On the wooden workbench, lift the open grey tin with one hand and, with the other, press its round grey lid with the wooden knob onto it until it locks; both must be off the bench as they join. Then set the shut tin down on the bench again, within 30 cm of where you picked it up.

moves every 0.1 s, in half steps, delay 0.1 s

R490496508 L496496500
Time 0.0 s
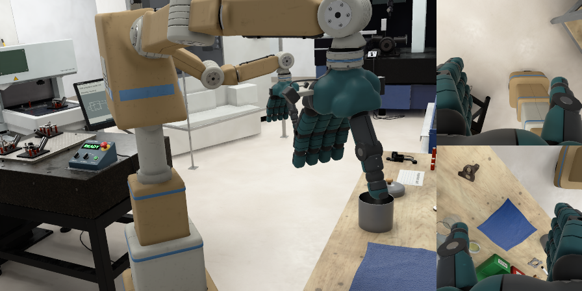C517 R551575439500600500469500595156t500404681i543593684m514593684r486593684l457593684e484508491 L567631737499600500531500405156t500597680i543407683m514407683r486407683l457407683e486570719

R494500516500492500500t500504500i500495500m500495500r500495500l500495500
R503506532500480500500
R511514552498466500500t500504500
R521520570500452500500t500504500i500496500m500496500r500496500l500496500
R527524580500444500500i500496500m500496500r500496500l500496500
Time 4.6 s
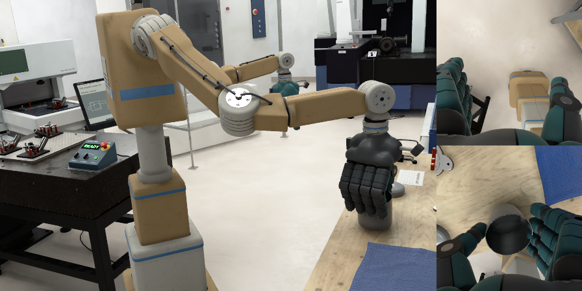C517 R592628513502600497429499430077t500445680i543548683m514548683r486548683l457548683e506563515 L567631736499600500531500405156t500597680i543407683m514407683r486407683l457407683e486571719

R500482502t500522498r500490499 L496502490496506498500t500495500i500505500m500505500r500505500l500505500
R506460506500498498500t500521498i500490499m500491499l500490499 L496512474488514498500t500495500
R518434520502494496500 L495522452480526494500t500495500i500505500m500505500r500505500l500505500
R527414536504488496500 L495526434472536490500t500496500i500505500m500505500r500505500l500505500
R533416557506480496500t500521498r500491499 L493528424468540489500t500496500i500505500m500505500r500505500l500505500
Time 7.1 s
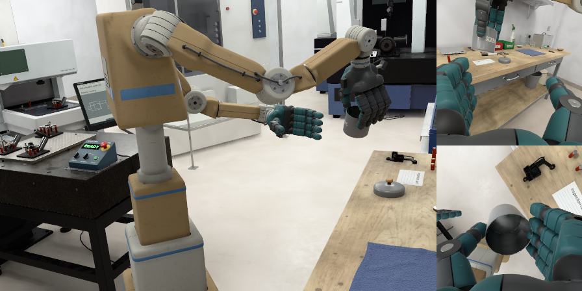C517 R615599626507597523550516415077t500445680i543548683m514548683r486548683l457548683e535562578 L570619666540498408409493460143t500586680i543417683m514417683r486417683l457417683e466593707

R474478606500466490500 L506464520479470460500
R472478604500466492500 L504468530481466462500
R468476605500466490500 L505472536483462464500
R464476601500468490500 L505478544485458468500
R462474601500466490500 L503484550488456470500
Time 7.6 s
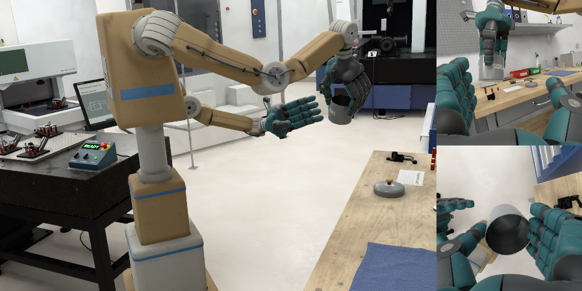C517 R608594655508597525576510436077t500445680i543548683m514548683r486548683l457548683e534559597 L573611674559466427427515433144t500586680i543417683m514417683r486417683l457417683e460597704

R458472599500466490500 L499492558490452474500
R454474597498466490500 L499498562492450480500
R455476585498470490500 L495504558494454486500
R461478567500476490500 L493506548496460490500
R471484546500482494500 L493506536498470494500
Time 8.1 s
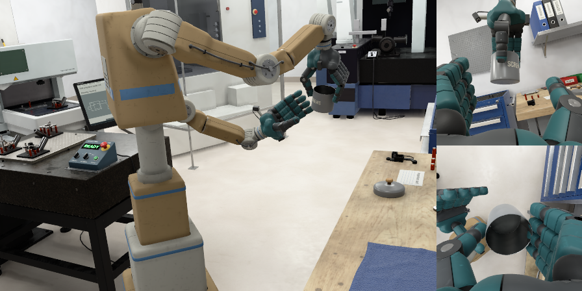C517 R598589679509596525591502460077t500445680i543548683m514548683r486548683l457548683e529554614 L573610689575449457463521410144t500586680i543417683m514417683r486417683l457417683e455600700

R479488532500486496500 L494504524498478498500
R486490516500490498500 L496502512498488500500
R492494502 L498498502
R496494496502500500500
R496496496 L498494496500500500500
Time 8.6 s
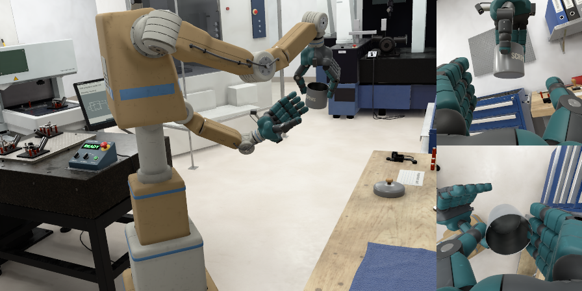C517 R593587687509596525596499471077t500445680i543548683m514548683r486548683l457548683e527553620 L573613696579446471480521404144t500586680i543417683m514417683r486417683l457417683e453601699

Lt500499500i500501500m500501500r500501500l500501500
L504488496t500494500i500507500m500507500r500507500l500507500
L516478492500500498500t500488500i500512500m500512500r500512500l500512500
L534466485t500488500i500512500m500512500r500512500l500512500
L550458479t500489500i500512500m500512500r500512500l500512500
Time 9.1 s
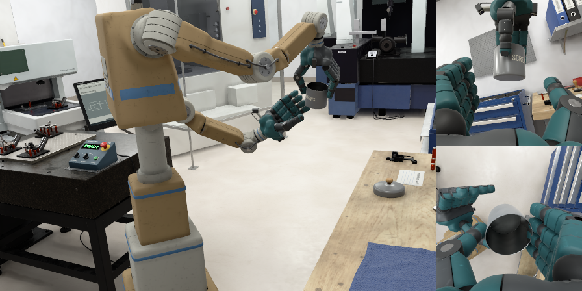C517 R593587687509596526595499470077t500445680i543548683m514548683r486548683l457548683e526553620 L576610695579446472480521404129t500580681i543425683m514425683r486425683l457425683e454600699

L552456479498500500500t500489500i500512500m500512500r500512500l500512500
L542464481t500489500i500512500m500512500r500512500l500512500
L528472488t500489500i500512500m500512500r500512500l500512500
L518476490t500489500i500512500m500512500r500512500l500512500
L508484492t500489500i500512500m500512500r500512500l500512500
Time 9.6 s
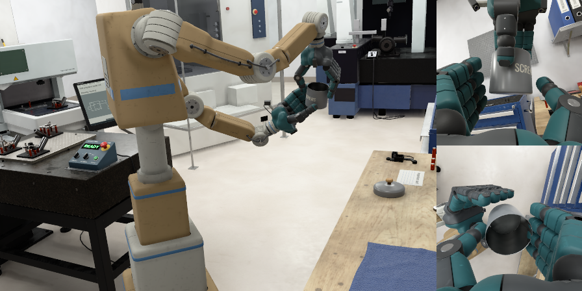C517 R594587687509596526595499470077t500445680i543548683m514548683r486548683l457548683e526553620 L588602692579445472480520404098t500566681i543442683m514442683r486442683l457442683e464596697

Lt500489500i500510500m500510500r500510500l500510500
Lt500489500i500505500m500505500r500505500l500505500
L496494498t500500499i500499500m500499500r500499500l500499500
Lt500490500i500503500m500503500r500504500l500503500
Lt500479497i500508499m500508499r500509499l500508499
Lt500471496i500512499m500512499r500512499l500512499
Lt500473496
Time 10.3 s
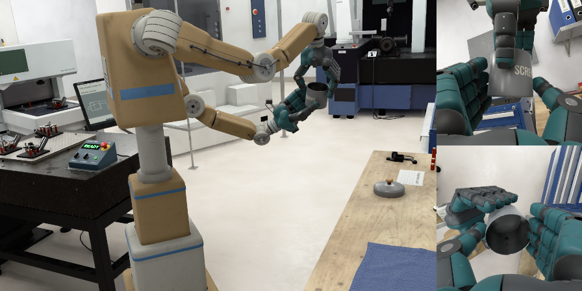C517 R593587687509596526595499470077t500445680i543548683m514548683r486548683l457548683e526553620 L589601691579445472480520404079t500556680i543451683m514451683r486451683l457451683e465595697

Lt500472495i500514498m500514498r500515498l500514498
Lt500474496i500513498r500514498l500513498
Rt500519498i500491499m500492499l500491499 Lt500475497i500512499m500512499r500513499l500512499
Rt500509500i500496500m500496500r500496500l500496500 Lt500476497r500511499l500511499
Rt500499500i500501500m500501500r500501500l500501500 Lt500477497i500511499m500511499
hold
Rt500499500i500502500m500502500r500502500l500502500 Lt500478498
R496488494t500499500i500502500m500502500r500502500l500502500 Li500510499m500510499l500510499
R498474492t500497500i500504500m500503500r500504500l500503500
R500460490t500491500i500510500m500510500r500512500l500510500
R500454486t500484500i500515500m500515500r500517500l500515500
